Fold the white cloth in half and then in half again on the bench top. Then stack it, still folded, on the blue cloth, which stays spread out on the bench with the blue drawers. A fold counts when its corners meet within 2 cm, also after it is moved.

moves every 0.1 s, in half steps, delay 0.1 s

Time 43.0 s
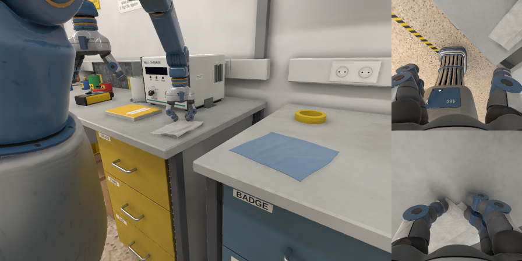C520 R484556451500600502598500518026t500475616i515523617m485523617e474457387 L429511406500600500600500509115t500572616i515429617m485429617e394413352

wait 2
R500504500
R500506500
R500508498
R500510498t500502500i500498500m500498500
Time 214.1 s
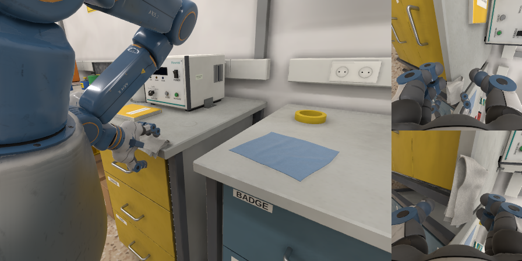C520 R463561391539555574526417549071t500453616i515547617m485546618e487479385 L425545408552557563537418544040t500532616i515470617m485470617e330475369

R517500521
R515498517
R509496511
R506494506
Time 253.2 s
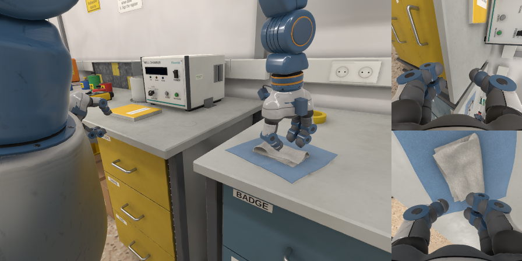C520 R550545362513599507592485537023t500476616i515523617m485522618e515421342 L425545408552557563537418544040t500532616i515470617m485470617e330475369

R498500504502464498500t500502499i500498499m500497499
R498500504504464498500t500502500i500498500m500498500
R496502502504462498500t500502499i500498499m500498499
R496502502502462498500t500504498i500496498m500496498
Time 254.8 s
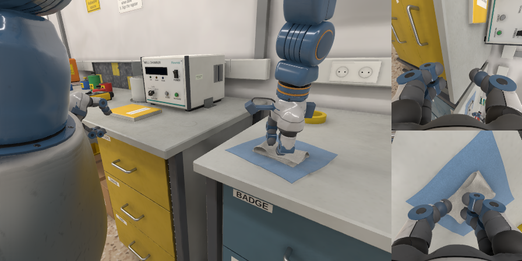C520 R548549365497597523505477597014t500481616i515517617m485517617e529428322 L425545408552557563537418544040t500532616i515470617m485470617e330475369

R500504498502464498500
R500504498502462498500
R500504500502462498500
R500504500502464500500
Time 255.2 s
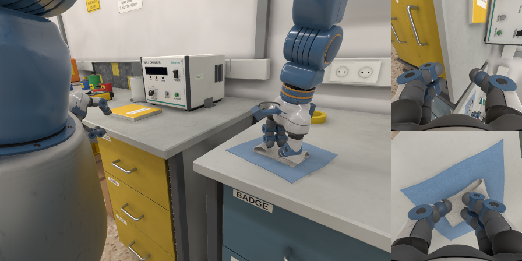C520 R548550365492597523477475594014t500481616i515517617m485518617e532431318 L425545408552557563537418544040t500532616i515470617m485470617e330475369

R500504500504464500500
R500504500504464498500
R500504500502468498500
R502502500502474500500
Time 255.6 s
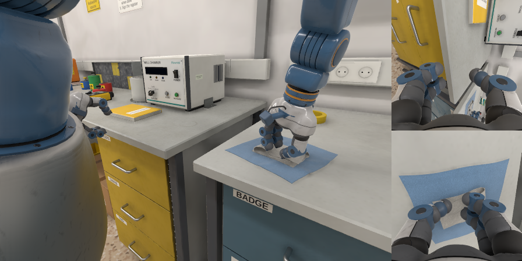C520 R548551365486596523453474584014t500481616i515517617m485518617e534435315 L425545408552557563537418544040t500532616i515470617m485470617e330475369

R500502498500484500500
R500502500
hold
hold
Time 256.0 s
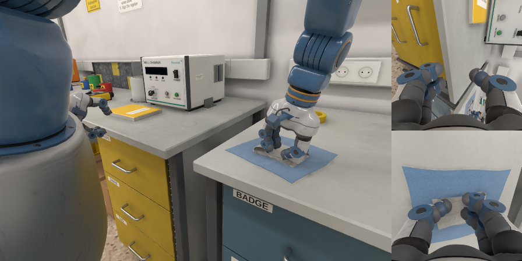C520 R548552365484596521445474579014t500481616i515517617m485518617e535436314 L425545408552557563537418544040t500532616i515470617m485470617e330475369

hold
R500508498494500496500
R500514500489500489500
R498514502487500489500
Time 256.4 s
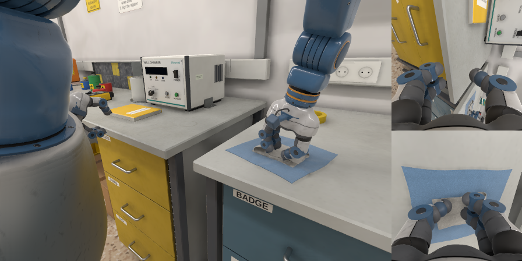C520 R548553365487597518444477580014t500481616i515517617m485518617e534435319 L425545408552557563537418544040t500532616i515470617m485470617e330475369

R498510502490500493500
R500508500492500494500
R502506498492500496500
R500504500496500498500
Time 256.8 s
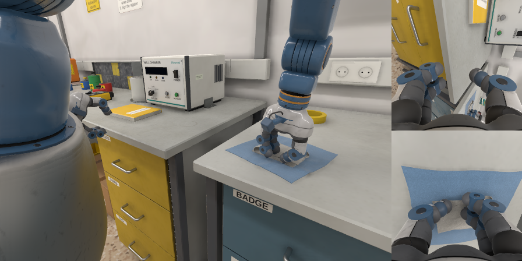C520 R548555365493599511443486581013t500482615i515517618m485518617e532434325 L425545408552557563537418544040t500532616i515470617m485470617e330475369

hold
Rt500498501
hold
R500504500500500500500t500494502i500503500m500503500
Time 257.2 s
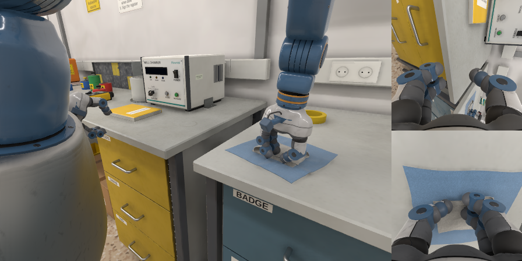C520 R548555365493599510443488581013t500482615i515517618m485518617e532434326 L425545408552557563537418544040t500532616i515470617m485470617e330475369

R498504502498500498500t500490502i500506500m500506500
R498502504496500498500t500489502
R498502504494500498500t500489501
R498504504494500496500t500491501
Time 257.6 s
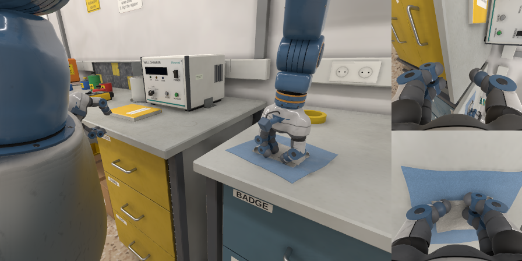C520 R547555366495600508443490581022t500477616i515522617m485522617e530434329 L425545408552557563537418544040t500532616i515470617m485470617e330475369

R496504502494500496500t500493501
R496502502494500498500
Ri500499500m500499500
R500504498t500503499i500497499m500497499
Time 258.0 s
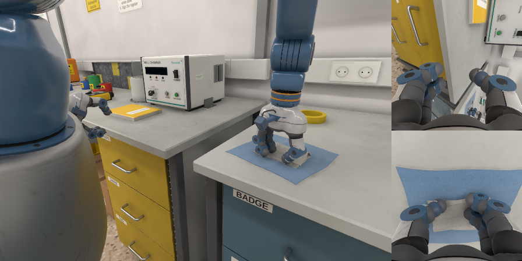C520 R547555367498600504442496582030t500471616i515523618m485523617e529433333 L425545408552557563537418544040t500532616i515470617m485470617e330475369

Rt500507498i500495498m500495498
Rt500509497i500494497m500494497
Rm500495498
Ri500497499m500497499
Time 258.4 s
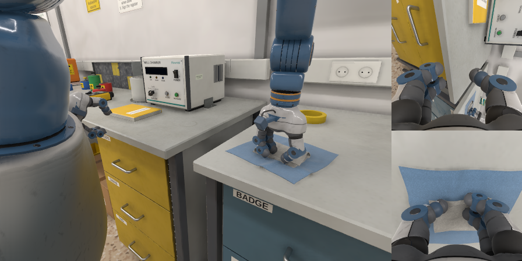C520 R547555366498600504443496582019t500477614i515519616m485519616e529433333 L425545408552557563537418544040t500532616i515470617m485470617e330475369

Rt500501500i500499500m500499500
Rt500498501i500501501m500501501
hold
R500498500506500504500t500497501i500502501m500502501
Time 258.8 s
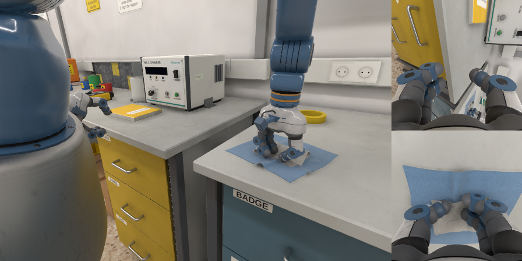C520 R547555366497600504443495582017t500478614i515518616m485518616e529433333 L425545408552557563537418544040t500532616i515470617m485470617e330475369

R500496498514500509500t500497502i500505502m500505502
R500494496521500515500t500496502i500507502m500506502
R502492496525500517500t500496502m500506501
R504492496527500518500t500496501
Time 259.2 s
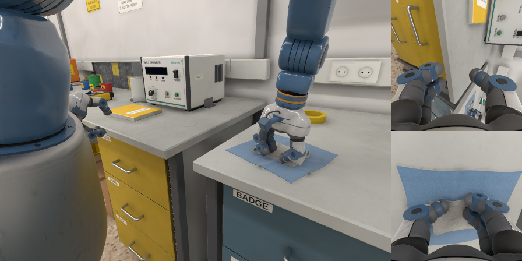C520 R547554366488598517444479580025t500476615i515523617m485523617e534436320 L425545408552557563537418544040t500532616i515470617m485470617e330475369

R502492496527500520500
R502494496519500513500t500497501
hold
hold
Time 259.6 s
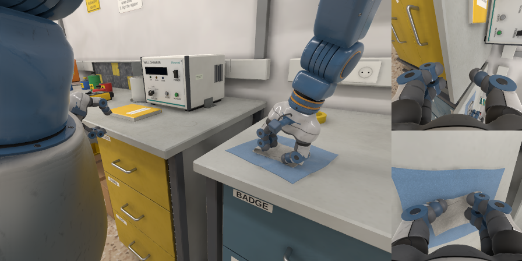C520 R547553365479593530446463576029t500473616i515525618m485525617e537441308 L425545408552557563537418544040t500532616i515470617m485470617e330475369

R500500502
hold
Rt500499500i500501500m500501500
R500498500t500497500i500502500m500502500
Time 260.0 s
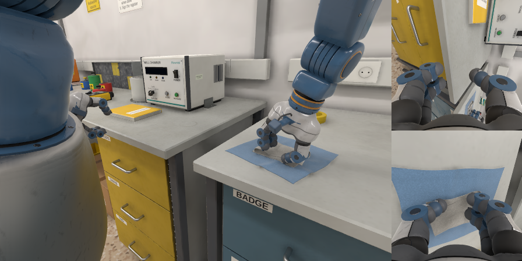C520 R547553366479593530446463576030t500473616i515525618m485525617e537441308 L425545408552557563537418544040t500532616i515470617m485470617e330475369

R500496500t500498500i500501500m500501500
R500490500t500494500i500504500m500504500
R500484498t500499500i500501500m500501500
R500478498t500495500i500506500m500506500
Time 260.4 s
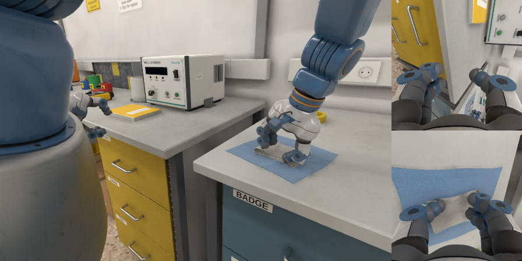C520 R548551366479593530446464576036t500469616i515527618m485527617e537439307 L425545408552557563537418544040t500532616i515470617m485470617e330475369

R498476500t500501500i500502500m500502500
R496482500498500492500t500495500i500507500m500507500
R494488500495500480500t500491500i500511500m500511500
R490490499494500472500t500489500i500512500m500512500
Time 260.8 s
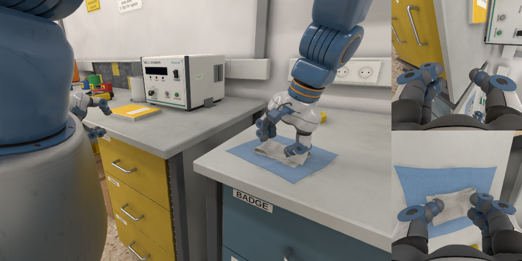C520 R547547365486595529444469577045t500465616i515532618m485533617e533433310 L425545408552557563537418544040t500532616i515470617m485470617e330475369

R488490497492500469500m500509500
R490492497494500472500
R492492500494500474500
R494494500493500476500
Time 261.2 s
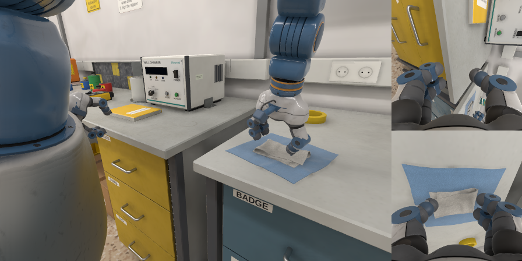C520 R544546365507597524439485578061t500457616i515541618m485541617e524422325 L425545408552557563537418544040t500532616i515470617m485470617e330475369

R494492500495500478500
R494494498495500478500
R500494498495500480500
hold
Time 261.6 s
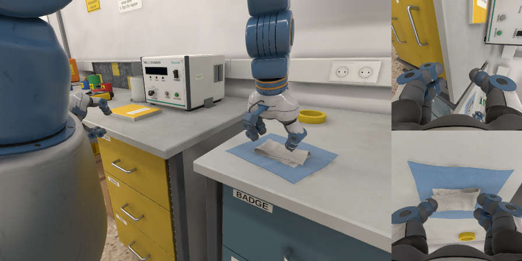C520 R543544365522595521437497578062t500457616i515542618m485541617e512418342 L425545408552557563537418544040t500532616i515470617m485470617e330475369

R502498498
hold
hold
R504500500500514502500t500498500i500501500m500502500
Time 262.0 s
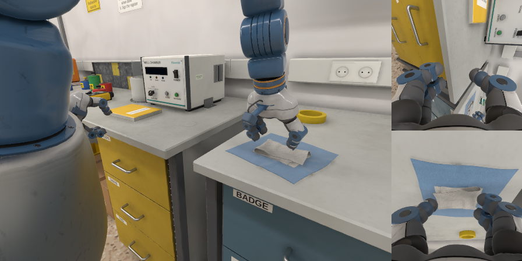C520 R544544365523595520437498578062t500457616i515542618m485541617e511418343 L425545408552557563537418544040t500532616i515470617m485470617e330475369

R508500500502530506500
R512500501502536508500
R516500499502538508500
R516500501502538506500
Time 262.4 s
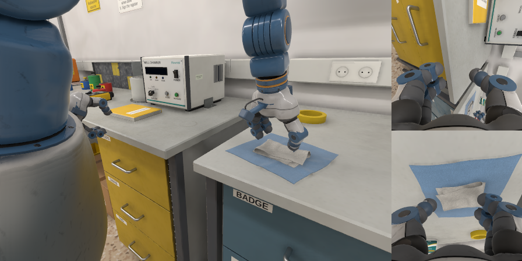C520 R546544365523596516459495591065t500456616i515542618m485543617e512419343 L425545408552557563537418544040t500532616i515470617m485470617e330475369

R516500501500536506500
R518500501500536508500
R520500499502536508500
R522500499502536506500
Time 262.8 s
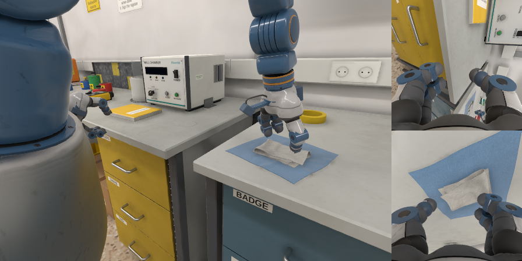C520 R550544366521597510486493599065t500455616i515542618m485543617e512420344 L425545408552557563537418544040t500532616i515470617m485470617e330475369

R524500499502536506500
R524500501502536508500
R526500501502536508500
R526500499502536506500
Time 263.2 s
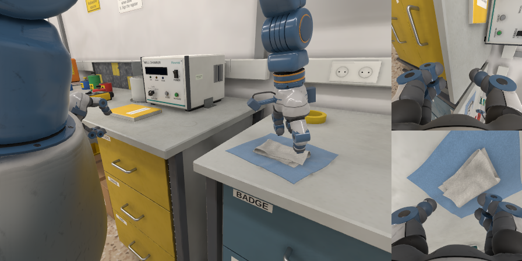C520 R555544366518598505514492599065t500455616i515542618m485543617e514422345 L425545408552557563537418544040t500532616i515470617m485470617e330475369

R526500499500536506500e503514516
R524500501500536508500e503514516
R524500501502536508500e505516512
R526500499502536506500e508516508
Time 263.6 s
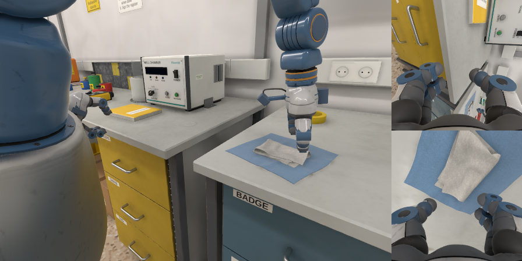C520 R561544366513599501541493591065t500455616i515542618m485543617e515426348 L425545408552557563537418544040t500532616i515470617m485470617e330475369

R526500499502536506500
R526498501502538506500
R524500501502538508500
R524502501502536508500
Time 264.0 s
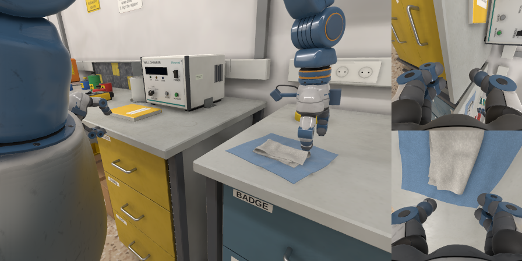C520 R567544366508600499565496576065t500455616i515542618m485543617e517430349 L425545408552557563537418544040t500532616i515470617m485470617e330475369

R524506499500536506500
R518510499500536506500
R512516501502536506500
R508518498502536506500
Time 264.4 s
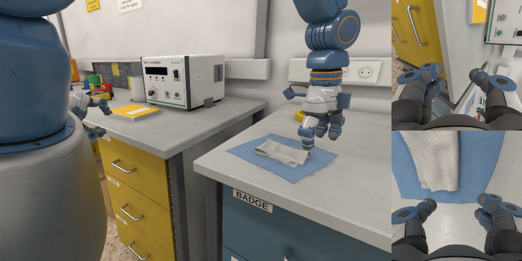C520 R571547367502600498584499555065t500455616i515542618m485543617e520435351 L425545408552557563537418544040t500532616i515470617m485470617e330475369

R504518498502534508500
R500516500502530506500
R500514500502524504500
R500514500
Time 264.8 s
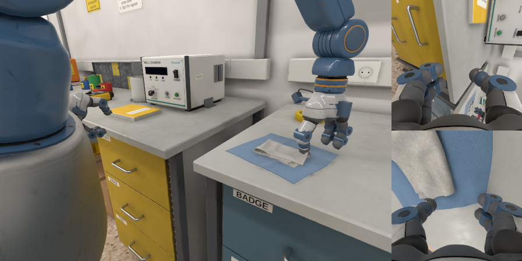C520 R571550367497600499594503534065t500455616i515542618m485543617e522440353 L425545408552557563537418544040t500532616i515470617m485470617e330475369

R500512498500504500500
R500510500
R500508500
R500510500
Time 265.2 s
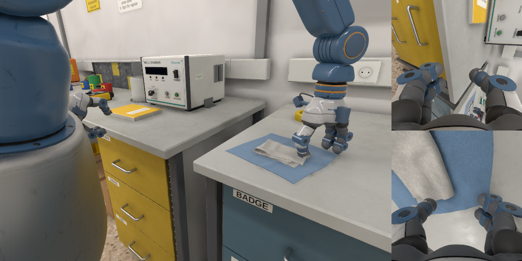C520 R571553367497600499595503532065t500455616i515542618m485543617e522442353 L425545408552557563537418544040t500532616i515470617m485470617e330475369

R500512498500498502500
R500512498
R500508500
R500506500
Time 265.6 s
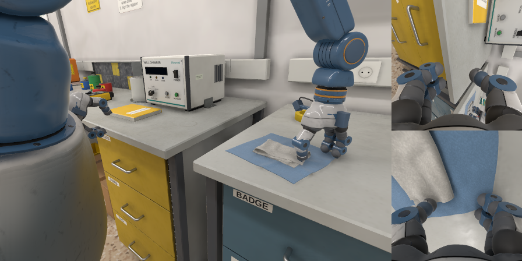C520 R571555367496600499594504533065t500455616i515542618m485543617e523444353 L425545408552557563537418544040t500532616i515470617m485470617e330475369

hold
hold
Ri500501500
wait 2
R500504500i500501499
R498504500498502502500t500498499i500504499m500502500
